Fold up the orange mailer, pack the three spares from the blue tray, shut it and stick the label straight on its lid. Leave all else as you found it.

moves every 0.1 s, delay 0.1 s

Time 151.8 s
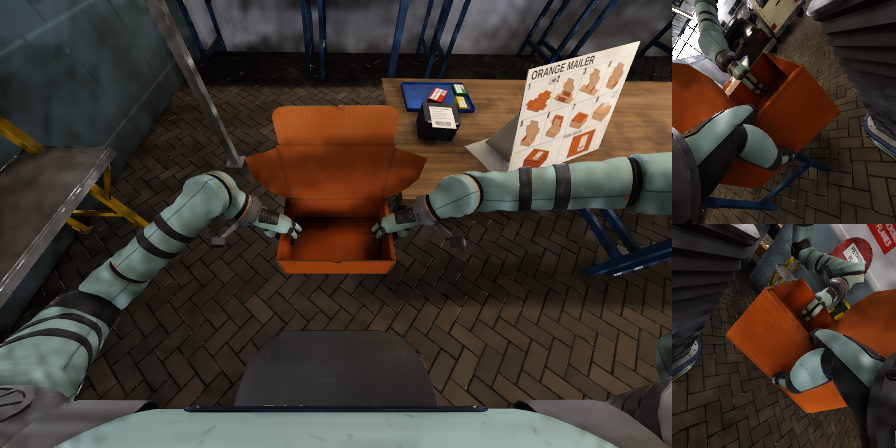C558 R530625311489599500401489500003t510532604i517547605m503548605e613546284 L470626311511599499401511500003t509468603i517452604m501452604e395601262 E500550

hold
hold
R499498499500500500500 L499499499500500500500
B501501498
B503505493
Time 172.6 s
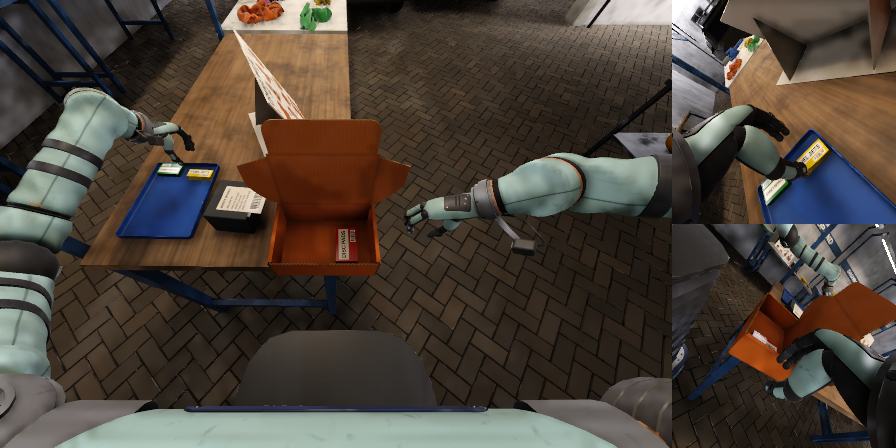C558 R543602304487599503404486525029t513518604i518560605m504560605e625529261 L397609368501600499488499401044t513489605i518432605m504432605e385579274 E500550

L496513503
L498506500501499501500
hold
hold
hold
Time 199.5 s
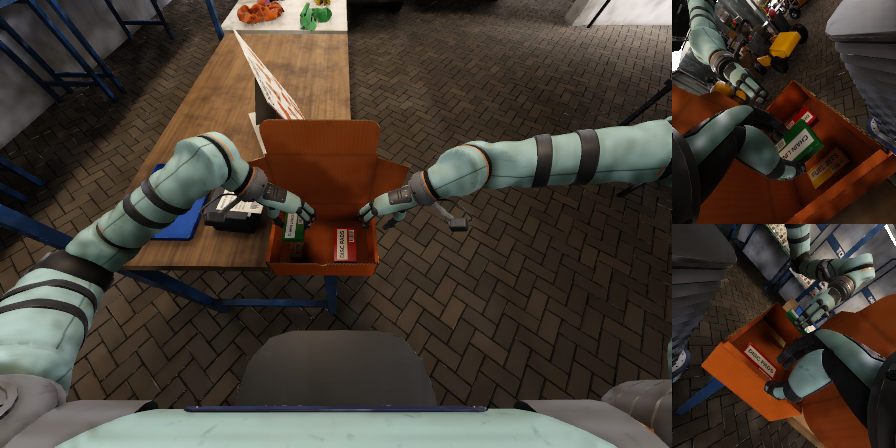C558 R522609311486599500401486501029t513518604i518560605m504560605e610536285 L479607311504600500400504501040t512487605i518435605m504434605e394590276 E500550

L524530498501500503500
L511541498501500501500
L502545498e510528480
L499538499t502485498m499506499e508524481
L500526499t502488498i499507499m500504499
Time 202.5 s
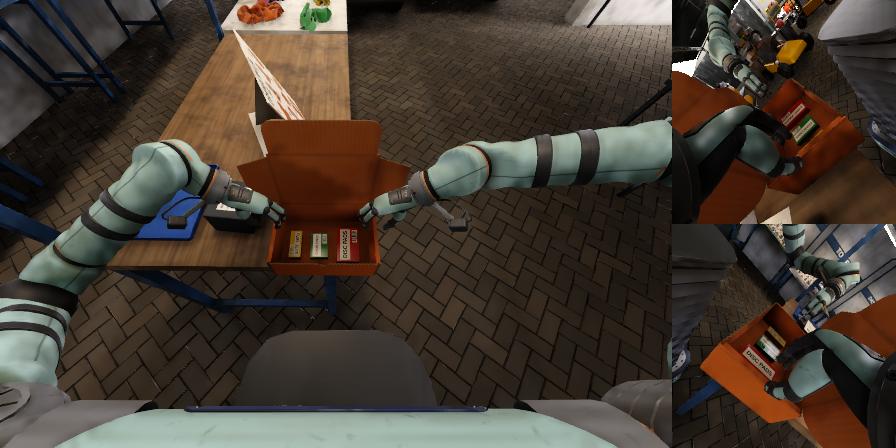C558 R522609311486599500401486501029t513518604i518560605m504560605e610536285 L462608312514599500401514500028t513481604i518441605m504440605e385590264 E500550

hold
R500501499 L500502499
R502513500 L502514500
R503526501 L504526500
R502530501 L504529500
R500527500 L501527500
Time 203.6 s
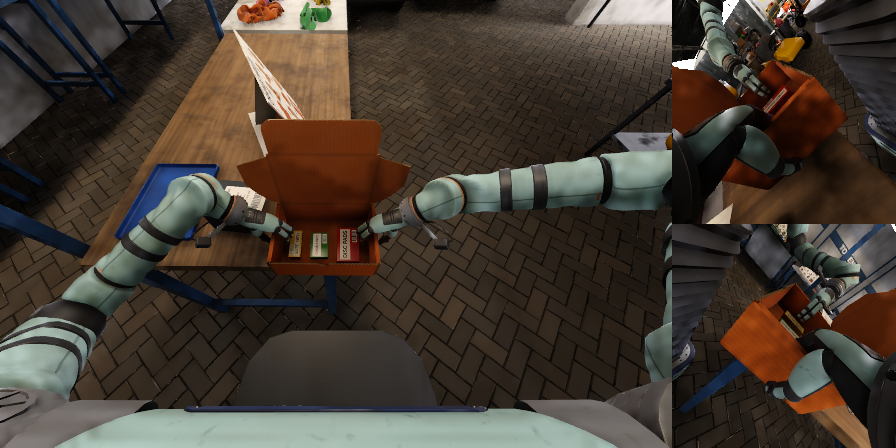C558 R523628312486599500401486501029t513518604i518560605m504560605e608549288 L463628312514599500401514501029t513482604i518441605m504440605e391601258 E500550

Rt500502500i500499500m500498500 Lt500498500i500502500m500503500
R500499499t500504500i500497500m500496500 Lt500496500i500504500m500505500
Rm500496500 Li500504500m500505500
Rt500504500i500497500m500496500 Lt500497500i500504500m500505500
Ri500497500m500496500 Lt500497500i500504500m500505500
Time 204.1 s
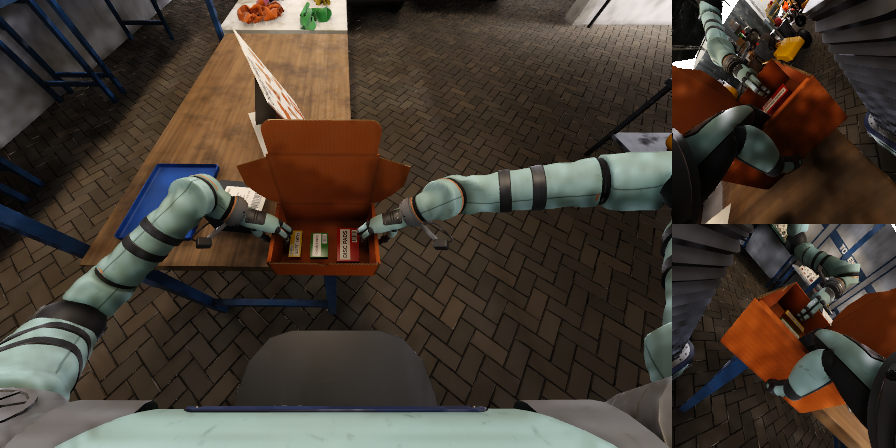C558 R523628312486599500401486501023t513521604i518557605m504557605e608549288 L463628312514599500401514500022t513479604i518444605m504444605e391601258 E500550

Rt500503500i500497500m500496500 Li500504500m500505500
Rt500503500i500497500m500496500 Lt500497500i500504500m500505500
Rt500503500i500497500m500496500 Lt500497500i500504500m500505500
Rt500503500i500497500m500496500 Lt500497500i500505500m500500499
Rt500503500i500497500m500501500 Lt500497500i500505500m500499499
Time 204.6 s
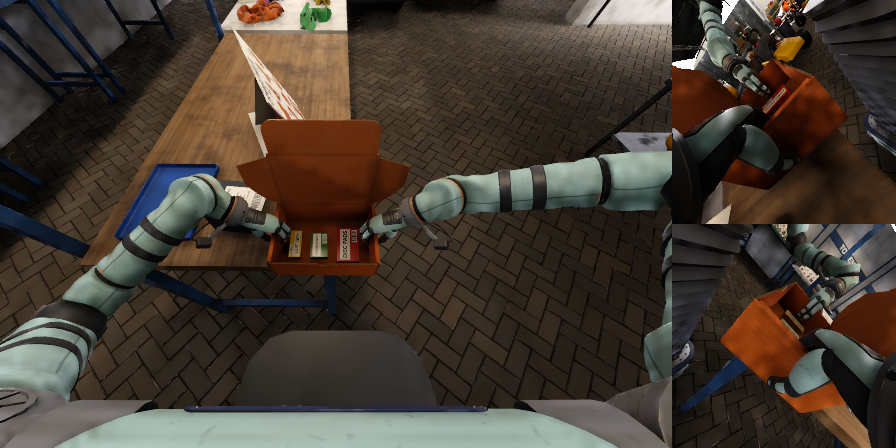C558 R523628312486599500401486501014t513526604i518553605m504551605e607549288 L463628312514599500401514500013t513475604i518449605m504450606e391601258 E500550

Rt500503501i500497501m500501500 Lt500497501i500501500
Rt499503501i500496501 Lt500497500i500500499
Rt499504500i500501500 Lt500496500
Rt500506500 Lt500495500
Rt500503499i500497499 Lt500497500
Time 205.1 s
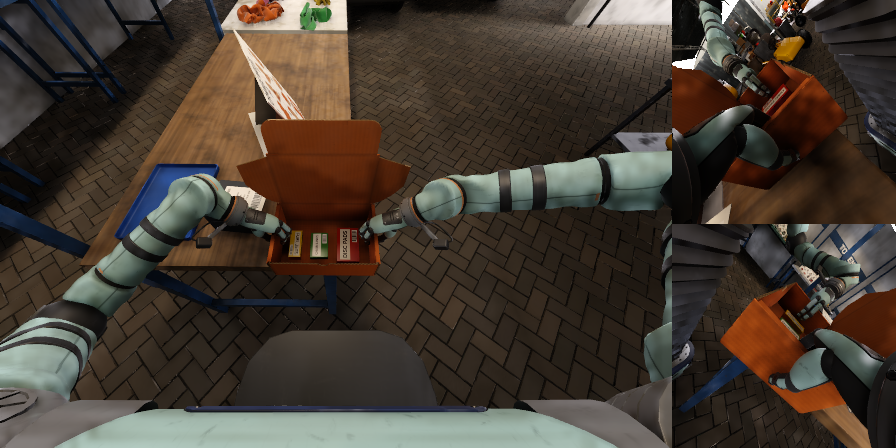C558 R523628312486599500401486501009t513530605i518551606m504552605e608549288 L463628312514599500401514500008t513470605i518450605m503449605e391601258 E500550

Rt502515494i499487496m500495498 Lt501488495i499509497m500504498
Rt504528485i499478491m500490495 Lt503475487i499518492m500509496
Rt505536478i499474487m500488494 Lt505466479i498524488m501512494
hold
Rt505534479 Lm500510495
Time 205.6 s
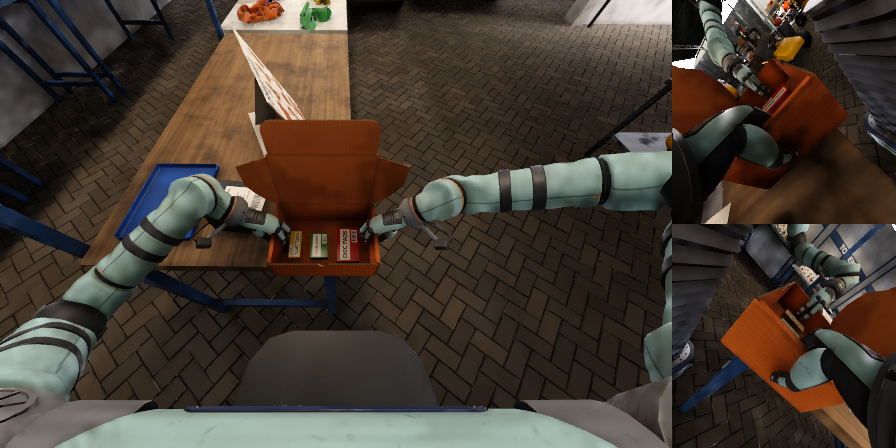C558 R523628312486599500401486501003t512533604i517549605m503550604e608549288 L463628312514599500401514500003t514468604i521452605m504451604e391601258 E500550

hold
hold
R500487499 L501487499
R500476499 L501476499
R502473499 L502473499
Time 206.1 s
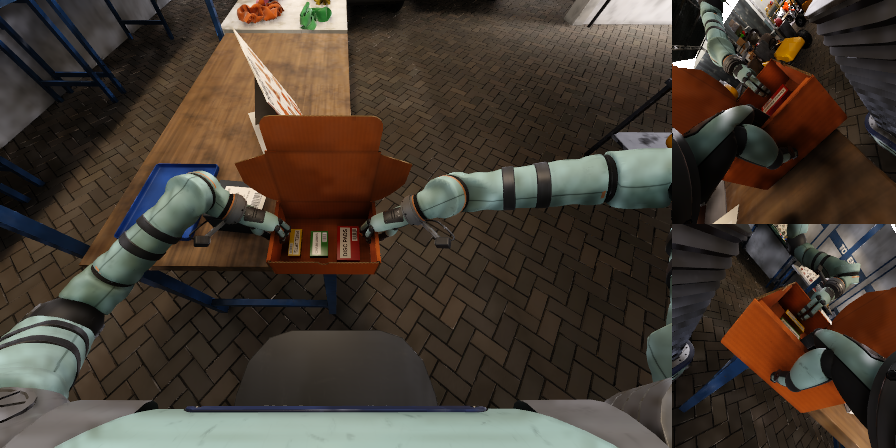C558 R523625312486599500401486501003t512533604i517549605m503550604e608547288 L463625312514599500401514500003t513467604i518452605m502451604e390600259 E500550

R505474499 L505474500
R511477500 L512478502
R517481502 L518482502
R514487502 L515487502
R508493500 L509492500
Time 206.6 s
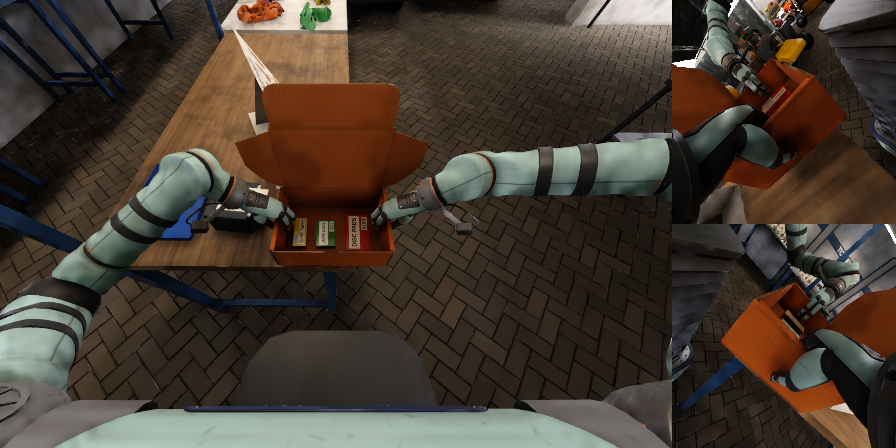C558 R528614313486599500401486501003t512533604i517549605m503550604e613540283 L469614313514599500401514501003t513467604i518452605m502451604e390594266 E500550

hold
L500498499
R499498499i499474486
Li498523487
L500498499500501500500
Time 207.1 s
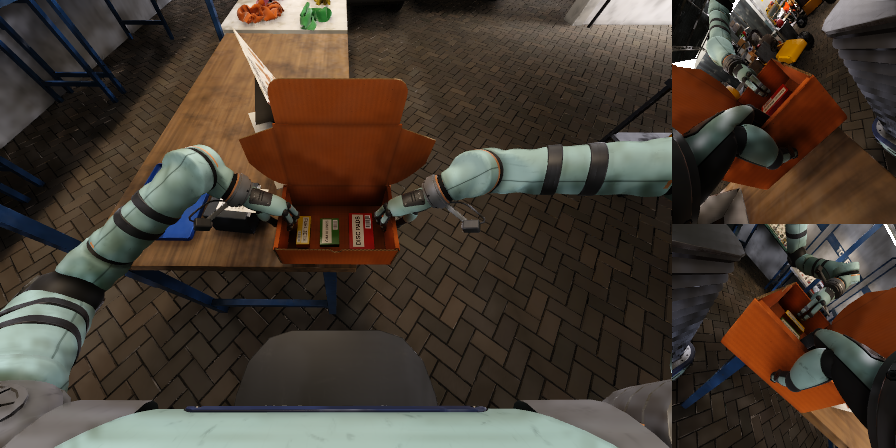C558 R530613313486599500401486501003t512533604i517548605m503550604e614540281 L470613313514599500401514501003t513467604i518452605m502451604e391594268 E500550

B500495503
B500485508
B500474514
B501463520
B501454525
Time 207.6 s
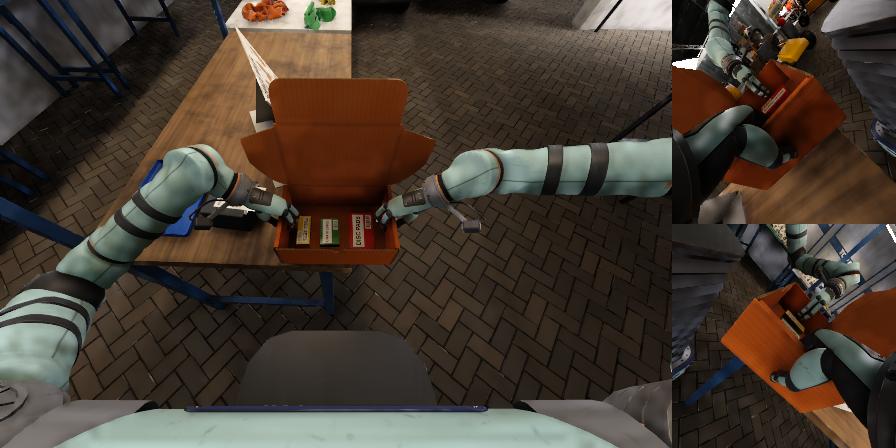C558 R531613313486599500401486501003t512533604i518548606m503550604e615540280 L471613313514599500401514501003t513467604i517452605m502451604e392594269 E500550

R503498499 B501447529
B501441532
B501437535
B502435536
B502434536
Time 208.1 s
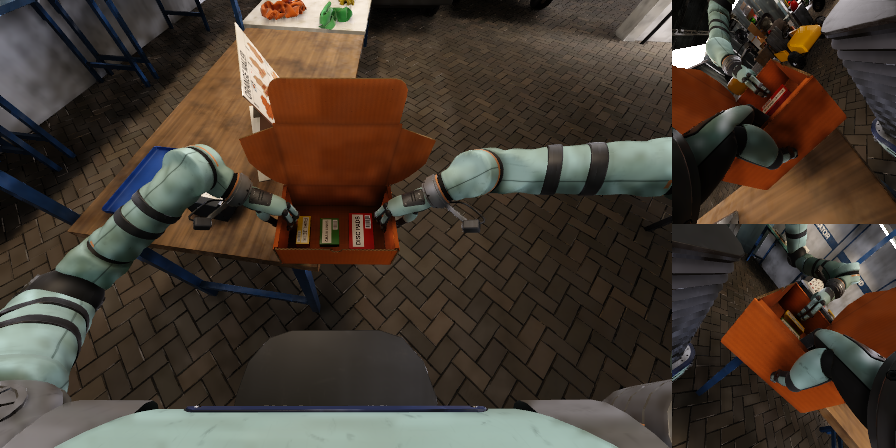C558 R530613313486599500401486501003t513533604i518548606m503550604e612540280 L470613313514599500401514501003t513467604i517452605m502451604e389594270 E500550

B502434536
B501437534
L500498499 B501443531
B501449528
B501457524
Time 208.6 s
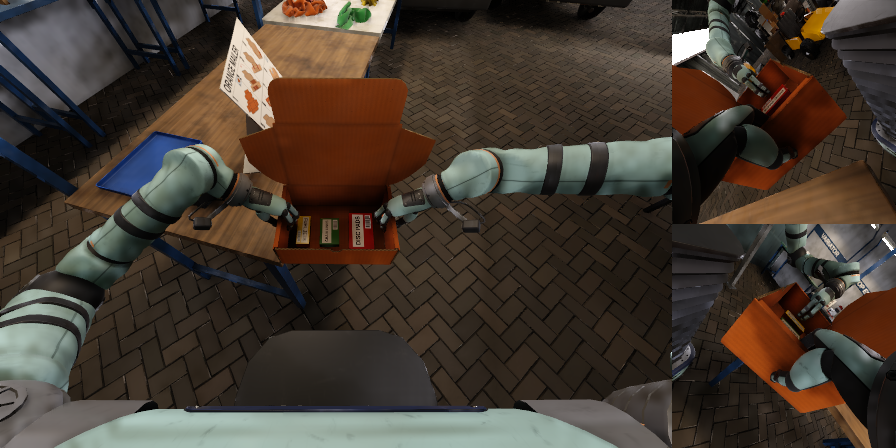C558 R529613313485599500401485501003t513533604i518548606m503550604e611540280 L469612313513599500401513501003t513467604i517452605m502451604e388594270 E500550

B501467519
B500477513
B500487507
hold
B503497502
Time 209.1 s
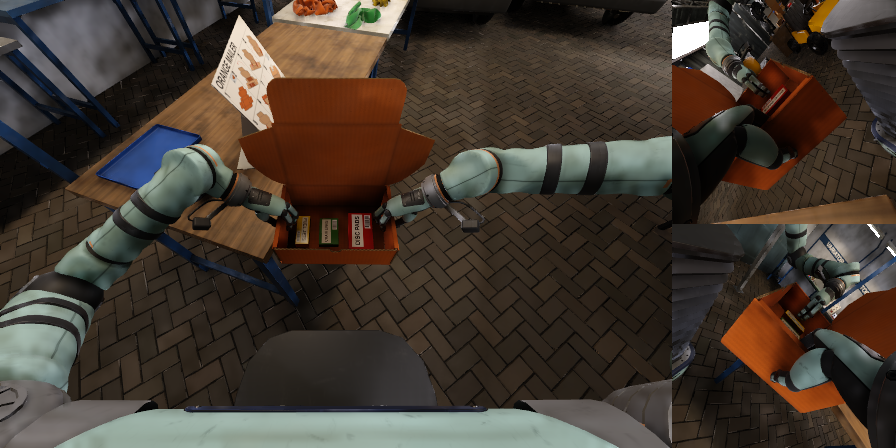C558 R529613313486599500401486501003t513533604i518548606m503549604e613540281 L469612313514599500401514501003t513467604i517452605m502451604e389593268 E500550

Rt505533480i498474485 B506493505
B509488509
Lt505468481i499524487m502511495 B511484512
B514480515
B517477517
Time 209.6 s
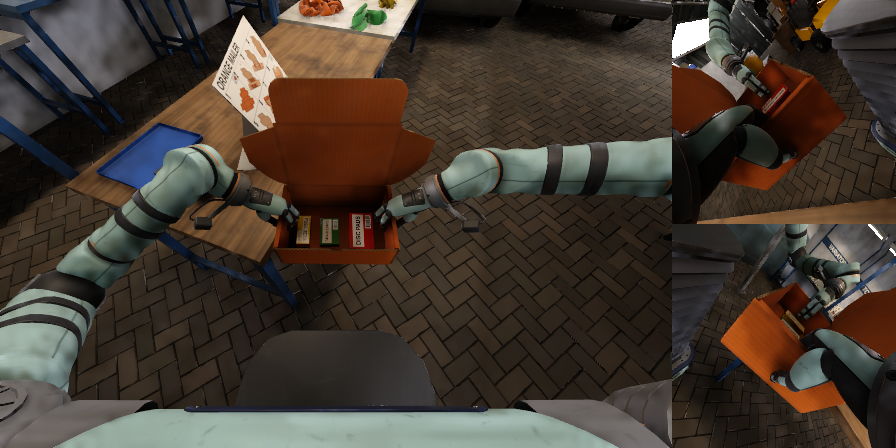C558 R530613313486599500401486501003t513533604i518548605m503549604e614540280 L470613314514599500401514501003t513467604i517452605m504451604e391594268 E500550

B521473520
B523469523
B525466526
B528462528
B531459530
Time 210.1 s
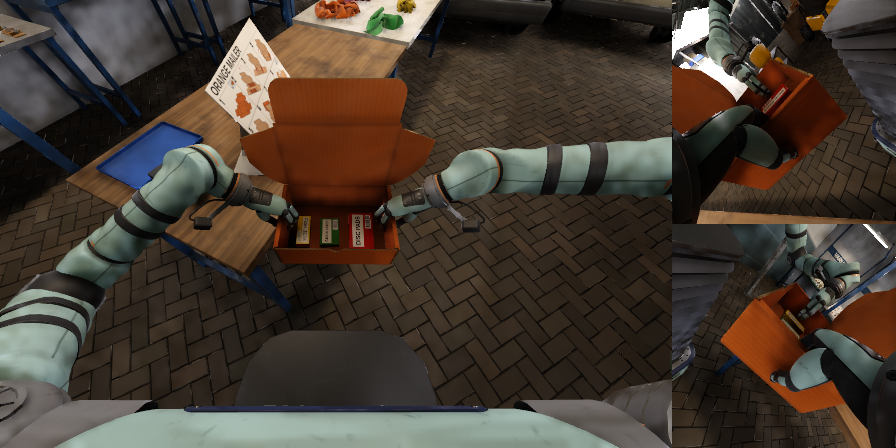C558 R530613313486599500401486501003t513533604i518548605m503549604e613540279 L470613314514599500401514501003t513467604i517452605m505451604e390594268 E500550

B533456532
B535454534
B537452537
B539450538
B540447539
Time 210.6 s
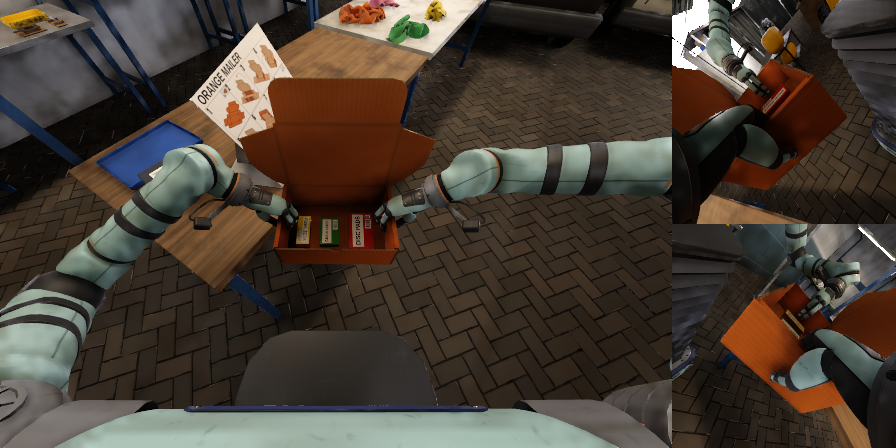C558 R530613313486599500401486501003t513533604i518548605m503549604e612540278 L470612314514599500401514501003t513467604i517452605m505451604e389594268 E500550

B541446541
B543445542
B544443543
B544442543
B545442544
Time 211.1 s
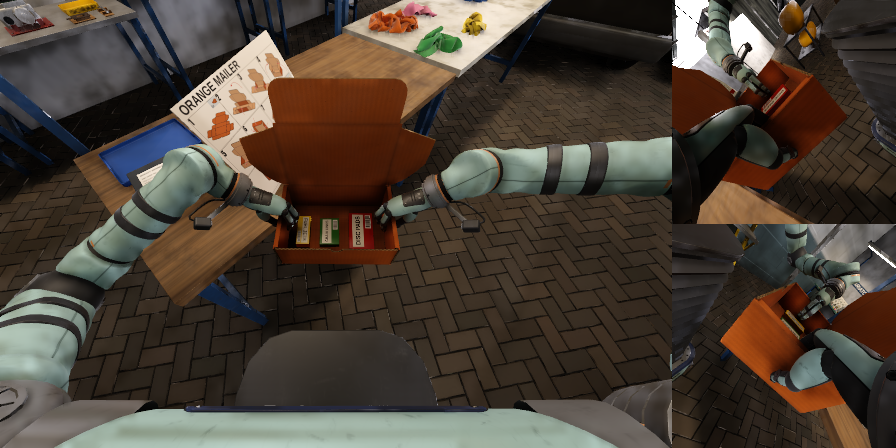C558 R530613313486599500401486501003t513533604i518548605m503549604e612540277 L470613314514599500401514501003t513467604i517452605m505451604e389594268 E500550

B546441544
B546441544
B545442544
Rt504533480i498473485m501490496 B544442544
B544442543
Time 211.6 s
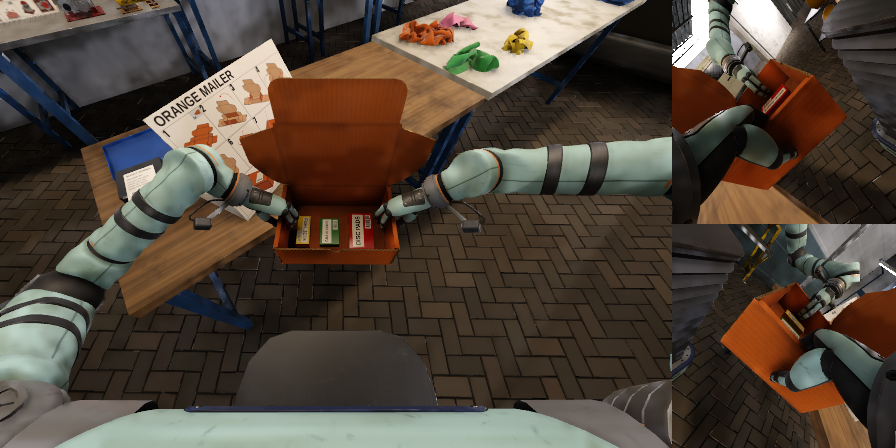C558 R529613313486599500401486501003t513533604i518548605m503549604e614540281 L470612313514599500401514501003t513467604i517452605m505451604e391594268 E500550

B543444542
B542445541
B541447540
B540448539
B539450538
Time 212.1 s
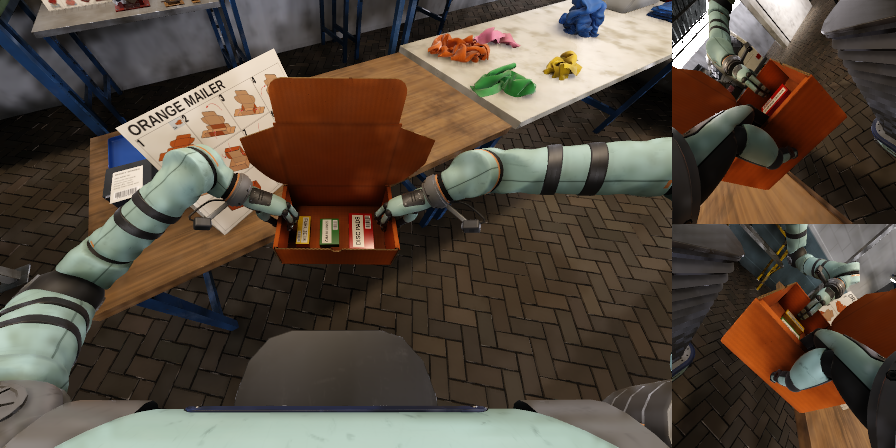C558 R529613313486599500401486501003t513533604i518548605m503549605e612540277 L470612313514599500401514501003t513467604i517452605m505451604e388594268 E500550

B537453536
B534455533
B531458531
B529461530
B527464527
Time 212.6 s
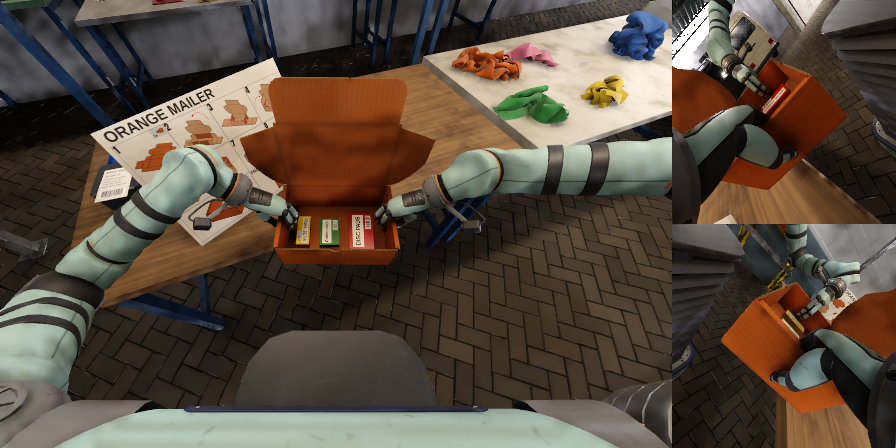C558 R529613313486599500401486501003t513533604i518548605m503549605e614540280 L470612313514599500401514501003t513467604i517452605m505451604e390593268 E500550

B525467524
B522470522
B519474520
B516478517
B514482513
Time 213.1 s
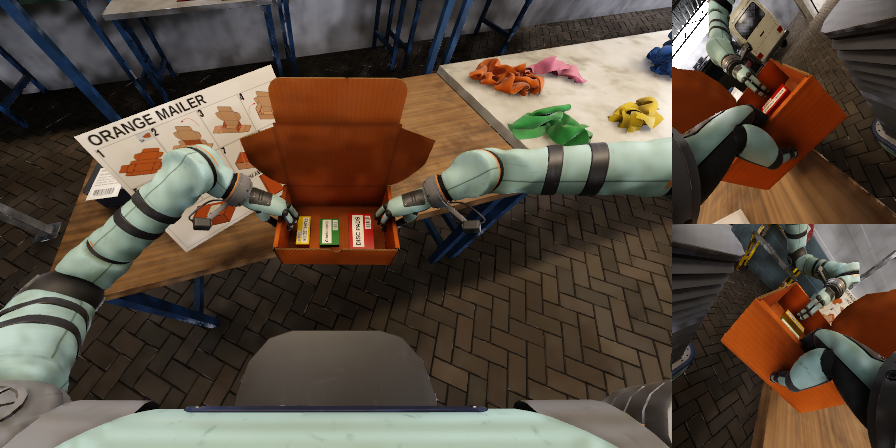C558 R529613313486599500401486501003t513533604i518548605m503549605e613540279 L470612313514599500401514501003t513467604i517452605m505451604e389593267 E500550

B511485510
B507489508
B504494505
B502497502
B504493504
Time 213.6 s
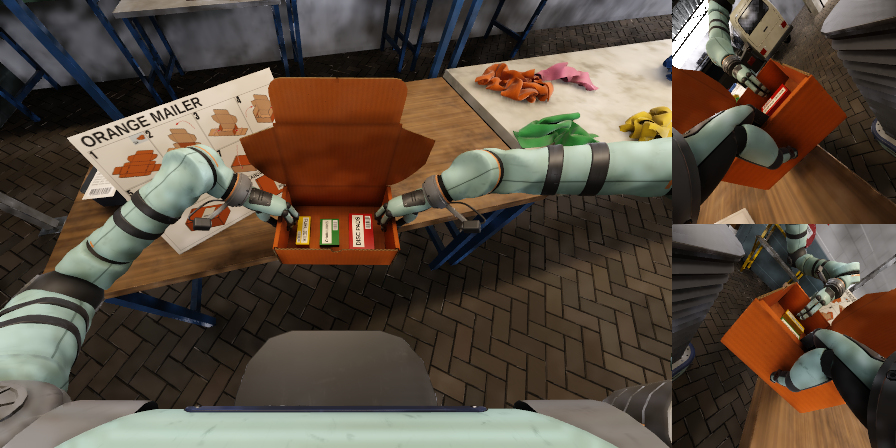C558 R529613312486599500401486501003t513533604i518548605m503549605e614540280 L470612313514599500401514501003t513467604i517452605m505451604e390593268 E500550

B508484511
B514473518
B519463525
B523455530
B526449534
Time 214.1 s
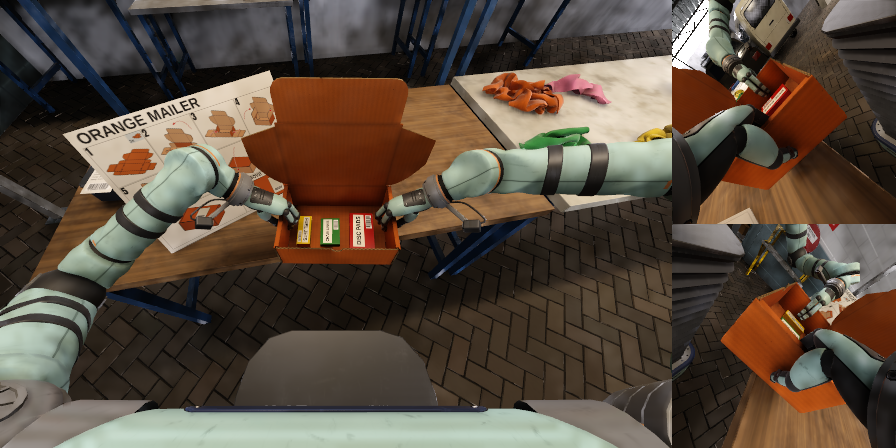C558 R530613313486599500401486501003t513533604i518548605m503549605e614540279 L471613314514599500401514501003t513467604i517452605m505451604e391594269 E500550

B529445536
B530444537
Rt503533481i498473484m501490495 B529445537
B527448535
B524454531
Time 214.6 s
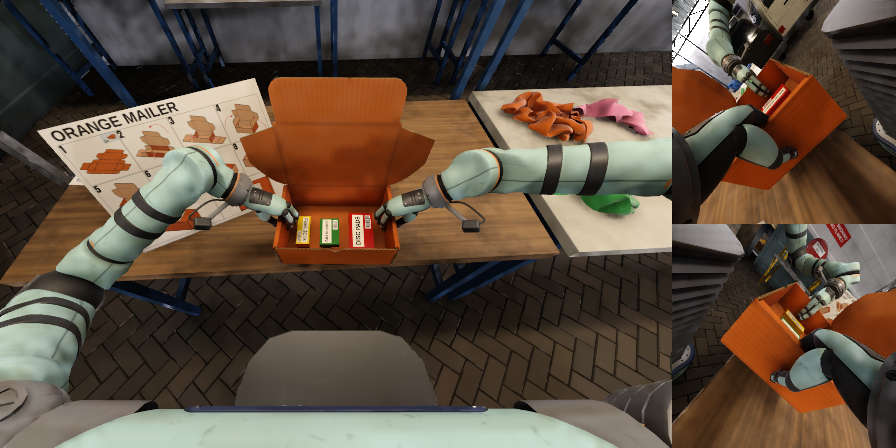C558 R529613313486599500401486501003t513533604i518548605m503549605e612540278 L470613313514599500401514501003t513467604i517452605m505451604e388594268 E500550

B520461526
B516470520
Lt506468482 B510480513
hold
hold
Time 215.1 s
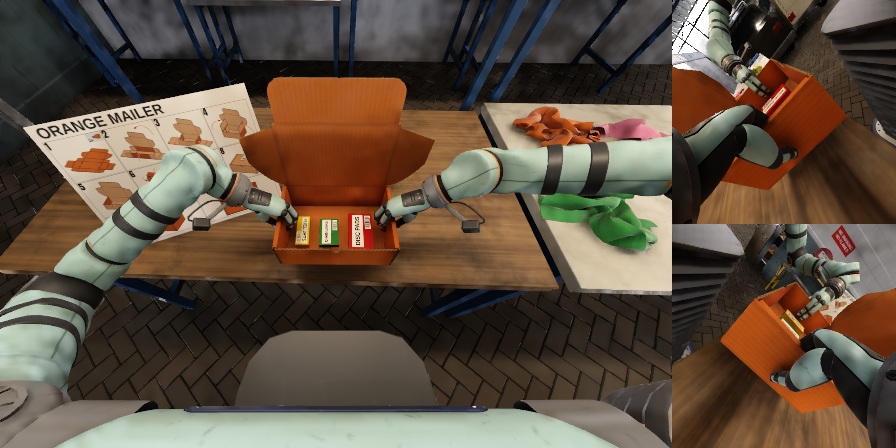C558 R529613312485599500401485501003t513533604i518548605m504549605e612539280 L469612313514599500401514501003t513468604i517452605m505451604e389593267 E500550

hold
hold
hold
hold
hold
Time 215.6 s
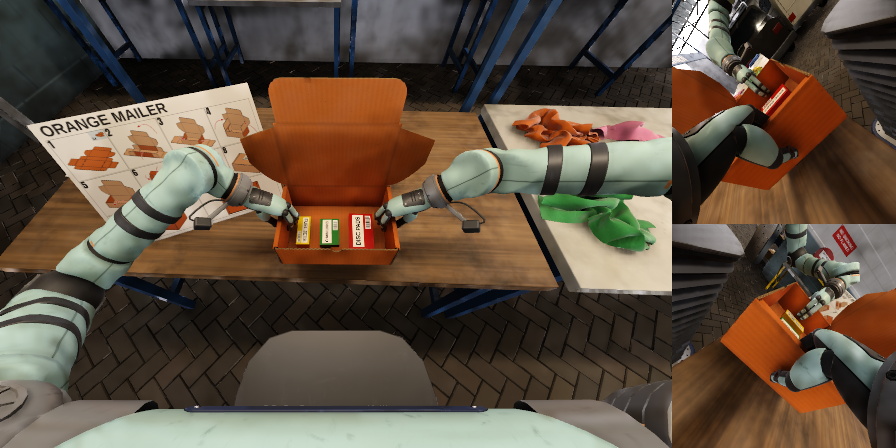C558 R530613313486599500401486502003t513533604i518548605m504549605e614540281 L470613313514599500401514501003t513468604i517452605m505451604e391594268 E500550

hold
hold
R507504512 L507505512
R515512525 L515512525
R515518526 L516517526
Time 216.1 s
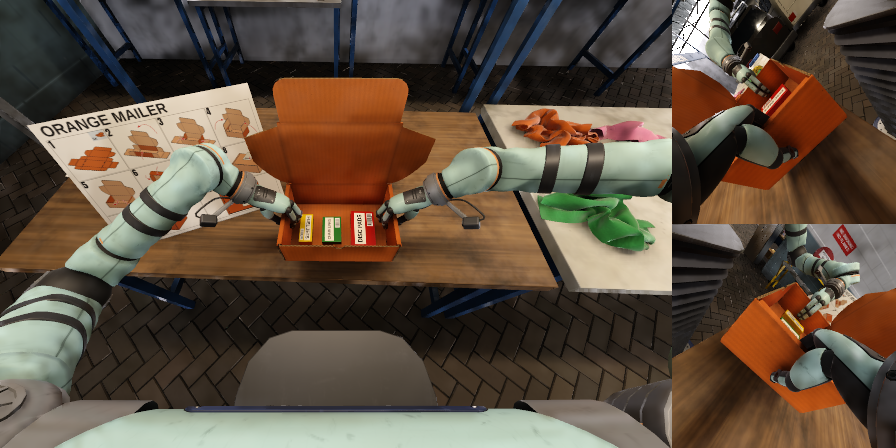C558 R532615317486599500401486501003t513533604i518548605m504549605e615541282 L472615318514599500401514501003t513468604i517452605m505451604e393594270 E500550

R511520520 L512519520
R506520509 L506520509
R501518501 L501518501
R499514498 L499514498
R499510498t503526487i498478489m500493497 L499511499t504475487i499518491m499508496
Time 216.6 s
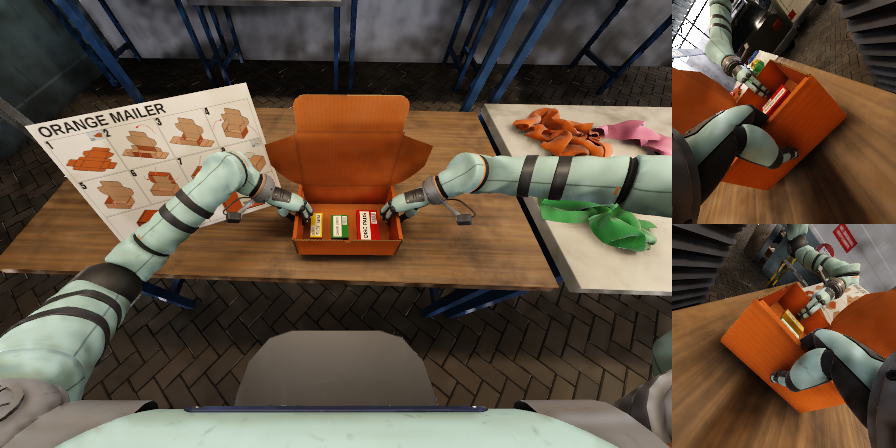C558 R536626324486599500401486501003t512533604i518548605m504549605e613550283 L476626324514599499401514501003t513468604i517452605m505452604e401599273 E500550

R500505499t501509497i499492497m500498499 L500506499t501491497i500506498m500503499
Rt500499500i500501500m500501500 Lt500501500i500499500m501500500
R500499499t500499500i500501500m500501500 Lt500501500m501499500
Rt500499500i500501500m500502500 Lt500501500i499498500m500498500
Rt500498500i500502500m500502500 Lt500502500i500498500m500498500
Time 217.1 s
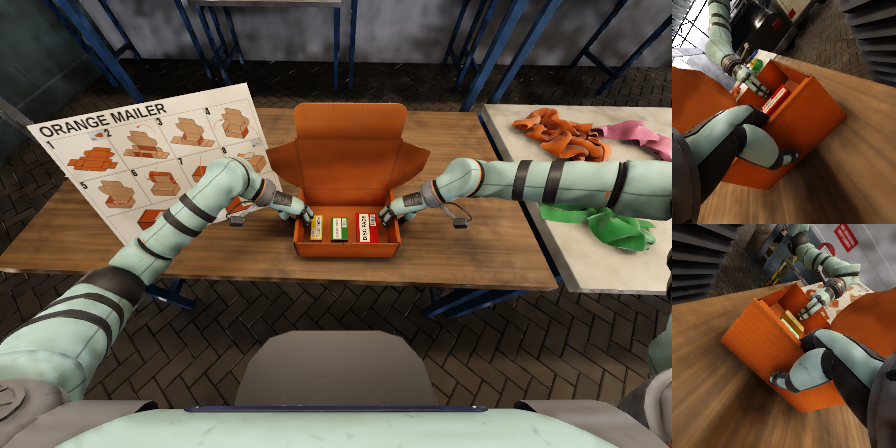C558 R536628324486599500401486501008t513530605i518550606m504551605e612552284 L476628324514599500401514501008t513470604i518450605m505450605e402600272 E500550

Rt500493500i500505500m500506500 Lt500507500i500494500m500494500
Rt500487499i500511499m500510500 Lt500513500i500489500m500490500
Rt500490500i500509499 Lt500510500i500492500m499492500
Ri500505500m500504500 L500498499t500505500i500496500m499496500
hold
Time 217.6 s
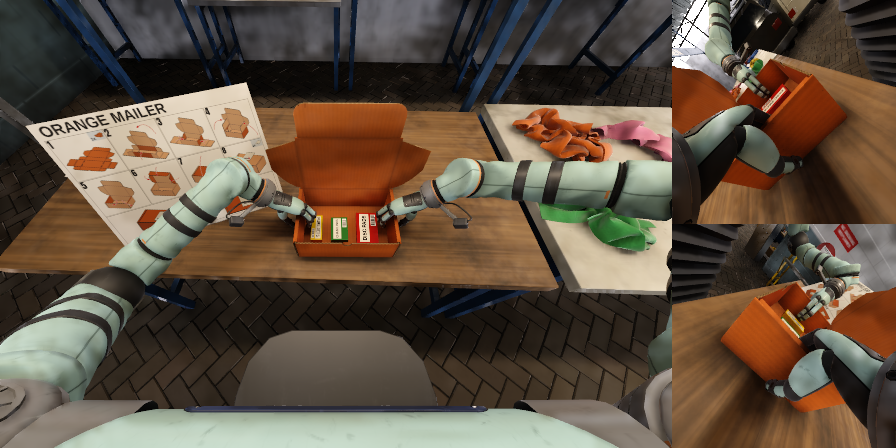C558 R536628324486599500401486501027t513520604i518559605m504560605e612553284 L476628324514599500401514501027t513480604i518441605m504441605e402600272 E500550

Ri500499500m500499500
R500496499t500499500i499500500m499500500 L500496499t500501500i500499500m500499500
R500487499i500501500m500501500 L500484499
R500476499i500501500m500501500 L499470499e497489509
R500469498 L496459497500501500500
R500465497 L492454494500503500500
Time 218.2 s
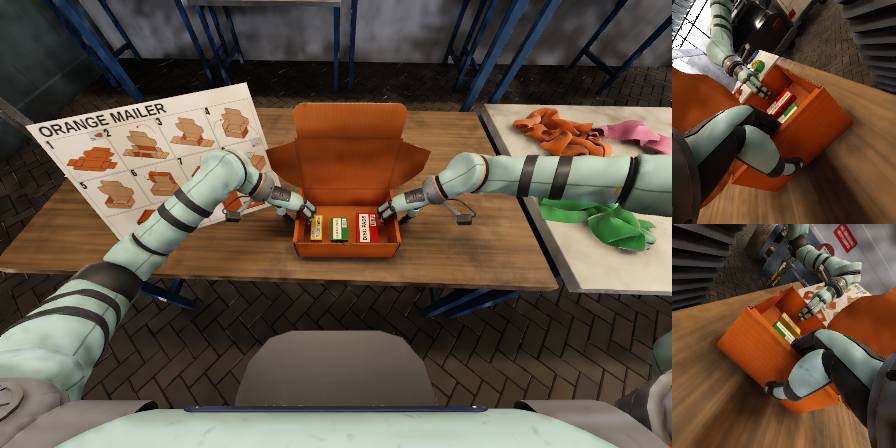C558 R536623324486599500401486501031t512518605i518561605m503561605e613549283 L476622324514599500401514501030t513482604i518439605m504439605e401598274 E500550

R506464495500496500500 L484462489500510500500
R511467493500492500500 L477473487500515500500
R513476492500489500500 L483485491499510499500
R514485492500489500500 L494494497499504499500
R511492494499492500500
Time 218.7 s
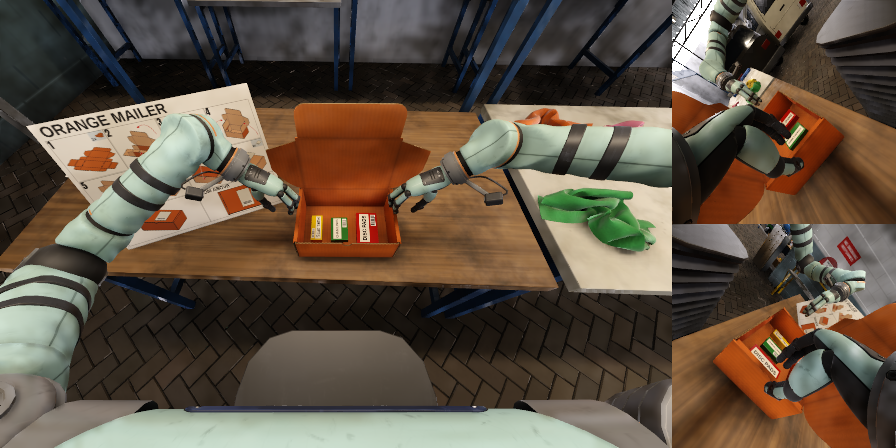C558 R540607321486599500401486491031t512518605i518561605m503561605e617540278 L468605320514599498402514516030t513482604i518439605m504439605e393587277 E500550

R506496496499495500500 L500499499
R502497498
hold
hold
R500499499
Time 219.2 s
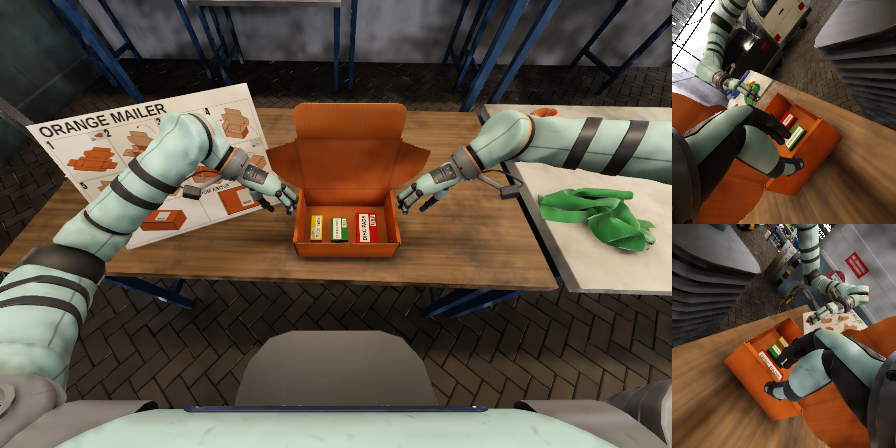C558 R543605320486599498402486483031t512518605i518561605m503561605e617540277 L468605320514599498403514518030t513482604i518439605m504439605e393587277 E500550

hold
R500494499e499498500 L500494499e499492501
R500487498501500500500e499494498 L500487499e497480501
R500481498e499489497 L500481498501500500500e497471499
R500476498e497485497 L500476498e498467499
R500472498e497483497 L500472498e499465500
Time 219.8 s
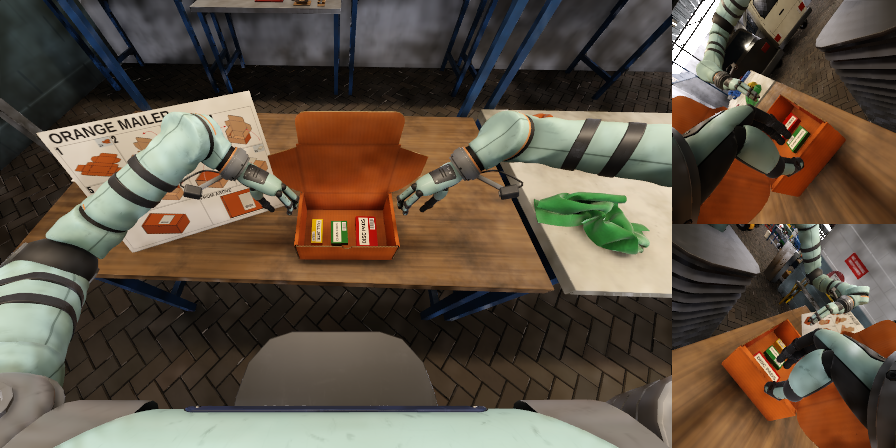C558 R543604321486599498402486483031t512518605i518561605m503561605e618540277 L468604321514599498403514517030t513482604i518439605m504439605e391582278 E500550

R499474499e497483498 L499474499e500468500
R499480500e496485499 L499479500e502475498
R500480499e497484499 L500479500e503476498
R500478499e497483498 L500479499e502474498
R500478499e497483499 L500479498e502475498
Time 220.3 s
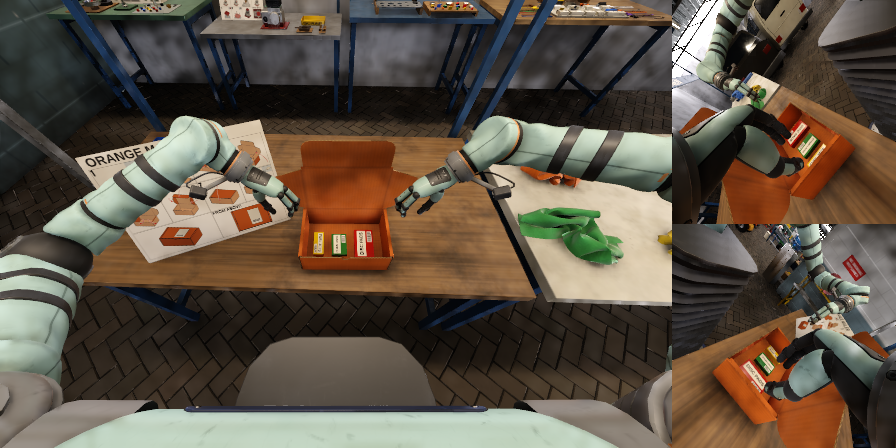C555 R543605328486599498402486483031t512518605i518561605m503561605e617544282 L468604328514599498403514518030t513482604i518439605m504439605e391580284 E500550

R500480499e497484499 L499479499e503477499
R499481499e497484500 L500481499e503478499
R499480499e497484500 L500481499e503478499
R500479499e497484499 L499479500e503477499
R500479499e497484499 L500479499e503475499
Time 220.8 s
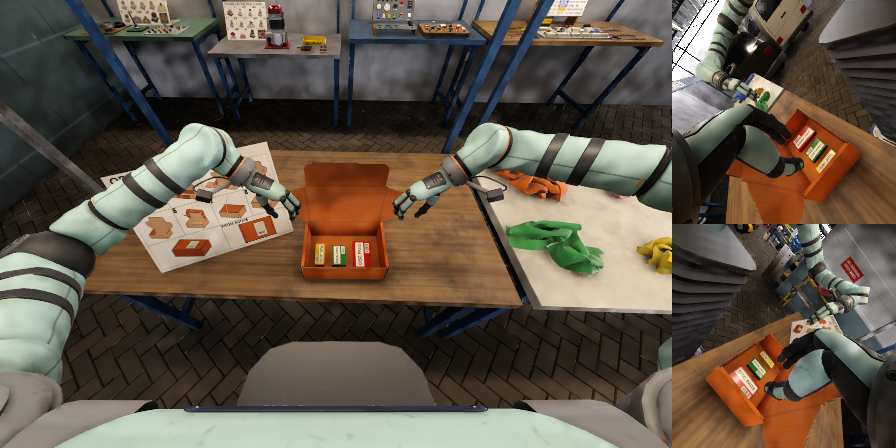C553 R543606332486599498402486483031t512518605i518561605m503561605e615547285 L468606332514599498403514518030t513482604i518439605m504439605e392579287 E500550

R500481499e497485500 L500481498e503476499
R500487499e497488501 L500486499e503481499
Re497495501 L500494499499500500500e503490500
hold
hold
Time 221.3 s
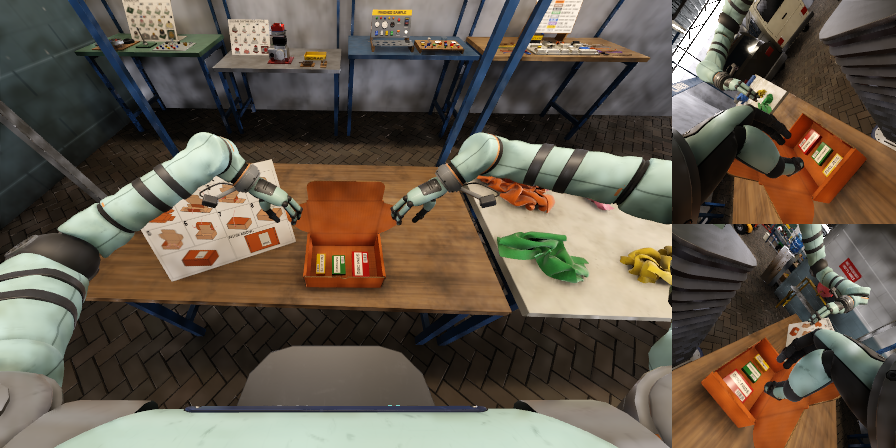C551 R543610336486599498402486483031t512518605i518561605m503561605e614551288 L468610336514599498403514518030t513482604i518439605m504439605e393579290 E500550

hold
R500497499500500500500
hold
R502498501504498497500 L497498502505502503500
R505499506509494494500 L494499508510505506500
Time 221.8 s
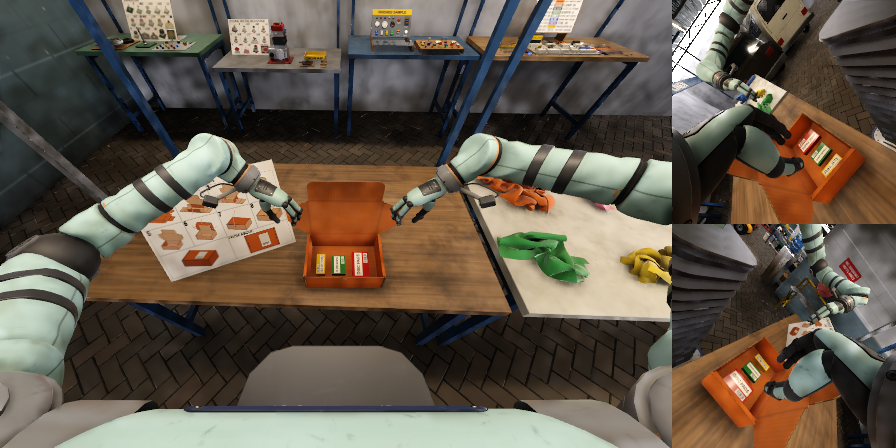C551 R543610335486599498402486483031t512518605i518561605m503561605e614551287 L468610335514599497403514517030t513482604i518439605m504439605e393579289 E500550

R507500510512492492500 L493500511512508508500
R507500511513491492500 L494501511513509508500
R506500512511489493500 L495501512512511507500
R504501513509487494500 L497500513510513506500
R501501514507486494500 L499500514507515506500
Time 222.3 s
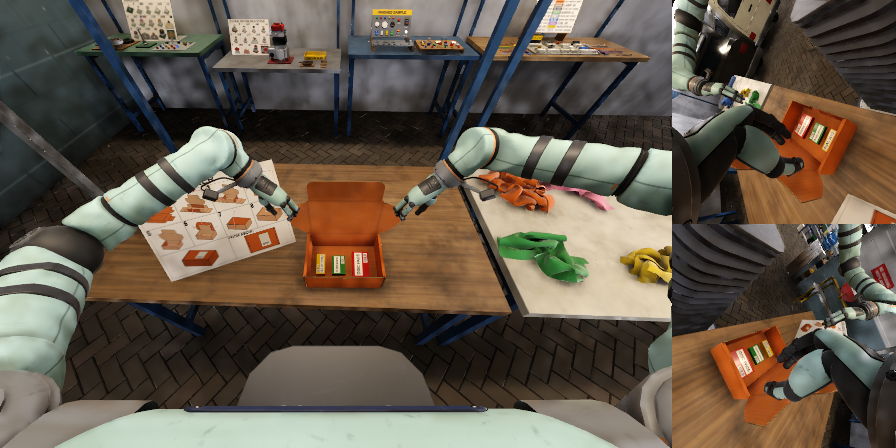C551 R547611342497599516406503467031t512518605i518561605m503561605e612548290 L465611342503599517406497533030t513482604i518439605m504439605e395577292 E500550

R498501514505485495500 L501501515505516505500
R497500515503484495500 L502501516503516505500
R496501516502483495500 L503501516502516505500
R495501516501483495500 L505500516502516504500
R494500515501484495500 L505500515501517504500
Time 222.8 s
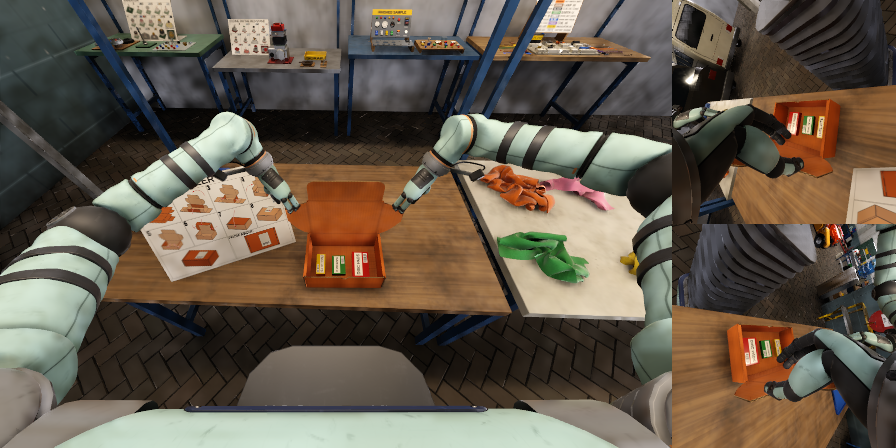C551 R547612351500597524420515441031t512518605i518561605m503561605e603548298 L465612351500597525421485559030t513482604i518439605m504439605e405574300 E500550

R494500515501484495500 L505501515501517505500
R495501515502484496500 L505501515502516505500
R496510510501488497500 L504510510501511504500
R498523502 L502522502501505502500
R499529498 L500528498
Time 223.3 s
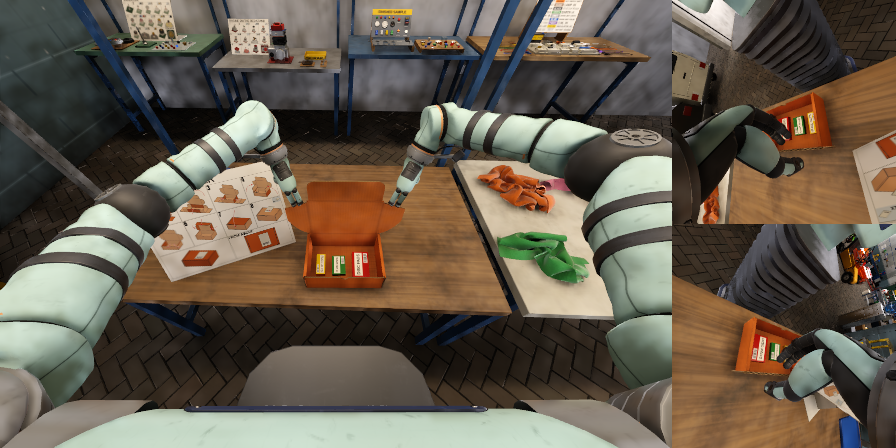C551 R544615359500597525442520421031t512518605i518561605m503561605e588549306 L468616360501597526442479579030t513482604i518439605m504439605e420571307 E500550

R500528497 L499528497
R500519498 L500519498
hold
hold
R500498498 L500498498
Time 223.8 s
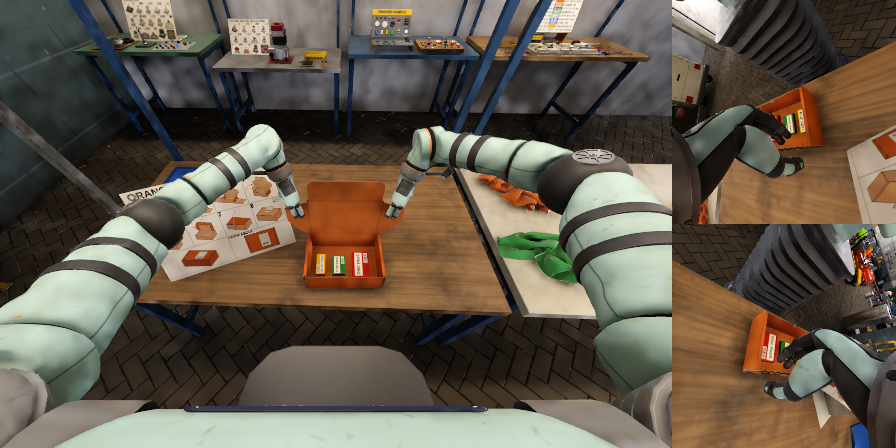C551 R544627359500597525442521421031t512518605i518561605m503561605e586556307 L468628360500596526443478580030t513482604i518439605m504439605e422577305 E500550

Rt500502500i500499500m500499500 Lt500499500i500501500
Rt500505500i500495500m500495500 Lt500495500i500505500m500504500
Rt500505500
Rt500505500i500495500m500495500 Lt500496500i500505500m500504500
Rt500504500i500495500m500495500 Lt500496500i500505500m500504500
